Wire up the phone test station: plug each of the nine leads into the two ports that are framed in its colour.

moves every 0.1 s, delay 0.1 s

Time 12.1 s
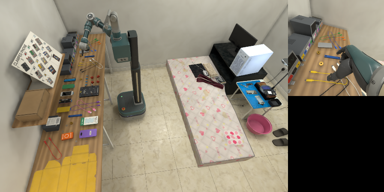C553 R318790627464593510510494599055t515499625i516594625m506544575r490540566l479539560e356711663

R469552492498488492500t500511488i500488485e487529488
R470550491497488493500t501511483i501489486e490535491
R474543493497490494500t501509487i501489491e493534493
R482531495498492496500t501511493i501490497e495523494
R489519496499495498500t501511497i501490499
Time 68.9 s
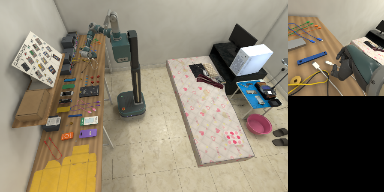C553 R336813639474590534567492574010t517529606i517565608m506543574r490540566l479539559e357732666

R501475500e503483506
R501480499e499482500
R501489499e499488500
R501496499e500496500
Re501500501
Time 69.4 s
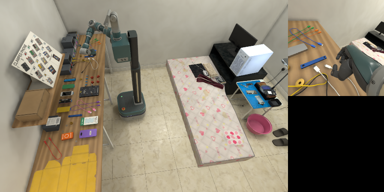C553 R336805639474590534567492574010t517529606i517565608m506543574r490540566l479539559e357726667

hold
hold
B499496501
B498489502
B496479503
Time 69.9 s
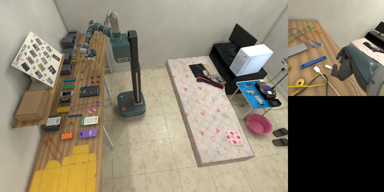C553 R336805639474590534567491574010t517529606i517565608m506543574r490540566l479539559e357726668

B494470504
B492463505
B491458506
B490453507
B490450507
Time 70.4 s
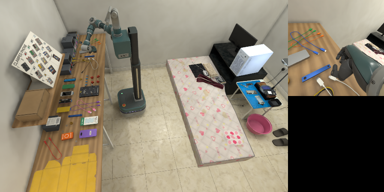C553 R335805657473590534566492575010t517529606i517565608m506543574r490540566l479539559e355726686

B490448508
B490448508
B490449508
B490452507
B491456506
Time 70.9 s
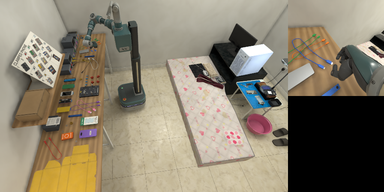C553 R332805681472590533563492577010t517529606i517565608m506543574r490540566l479539559e352726710

B492461506
B494468505
B495475504
B497484502
B498492501
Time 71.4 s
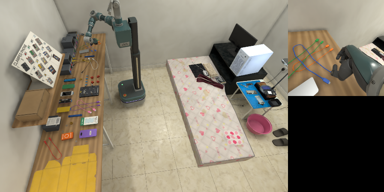C553 R330805695472590532562492578010t517529606i517565608m506543574r490540566l479539559e349726724

hold
hold
hold
hold
hold
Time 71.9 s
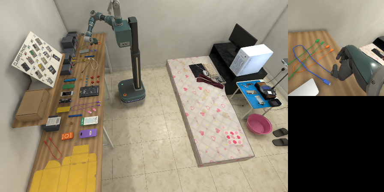C553 R331805695472590532562491578010t517529606i517565608m506543574r490540566l479539559e350726724

hold
hold
hold
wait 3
R502503489499491499500t500505500i501495499
R502506478499481498500
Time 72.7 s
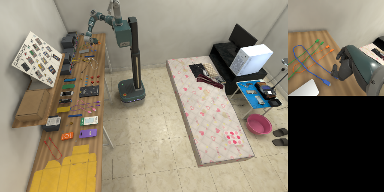C553 R331806694471591531559492580009t517530606i518564608m506543574r490540566l479539559e349726724

R502510467498472497500i501495500
R502512461498467497500i500496500
R502513458497464496500t500501500i500496500
R502512458497464496500t500501500
R501511458498464496500t500503500e489498476
